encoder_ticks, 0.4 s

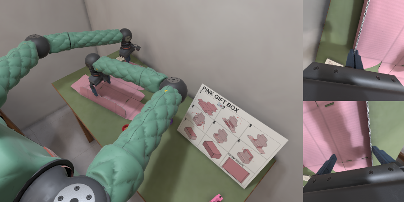R joints 78 0 -97 86 -105 82 1, 673 293 83, 4 0 -100, -100 4 -4, 110. L joints 78 35 -91 65 83 -78 -62, 976 313 63, 0 1 -100, -100 4 0, 2. Torso joints 740. Base. Camera 91 -420 959, 55 34 -76, 51 -86 -2
2931,2047,950,3031,853,2985,2056,110,2932,2445,1010,2782,2998,1159,1348,2,740,0,0,2048

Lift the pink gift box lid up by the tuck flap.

2970,2105,937,3139,862,2994,1890,110,2931,2447,1010,2785,2995,1162,1348,0,740,0,0,2048
